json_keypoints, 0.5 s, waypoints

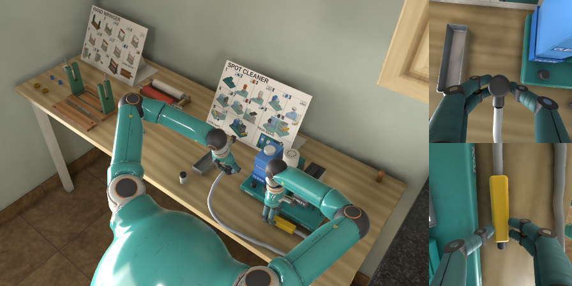R 470 -48 31, 0 -8 -100, -100 -8 0, 22, tips 0 -19 144, 12 20 146, -12 20 146. L 508 189 90, 36 4 -93, 5 -100 -2, 24, tips 0 21 145, 12 -22 147, -12 -20 146. Base. Camera -340 -430 1219, 56 46 -69, 63 -78 0
{"right": {"points": [470.0, -38.5, 150.6, 491.0, -46.5, 30.9, 449.5, -49.7, 31.1], "thumb": [0.0, -18.5, 144.3], "index": [11.5, 20.3, 145.9], "middle": [-11.5, 20.1, 146.1]}, "left": {"points": [463.7, 184.2, 201.5, 508.7, 166.6, 89.4, 506.3, 210.8, 90.3], "thumb": [0.0, 20.6, 145.2], "index": [11.5, -21.9, 146.7], "middle": [-11.5, -19.7, 146.2]}, "base": [0.0, 0.0, 0.000]}

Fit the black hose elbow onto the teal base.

{"right": {"points": [469.9, -38.5, 151.0, 483.7, -47.1, 31.3, 456.8, -49.2, 31.4], "thumb": [0.0, 9.5, 130.3], "index": [11.5, -2.9, 136.4], "middle": [-11.5, -4.0, 135.7]}, "left": {"points": [425.6, 122.7, 225.5, 466.9, 112.0, 112.4, 466.4, 141.0, 113.2], "thumb": [0.0, -6.4, 132.2], "index": [11.5, 1.4, 137.8], "middle": [-11.5, -1.0, 138.2]}, "base": [0.0, 0.1, 0.000]}
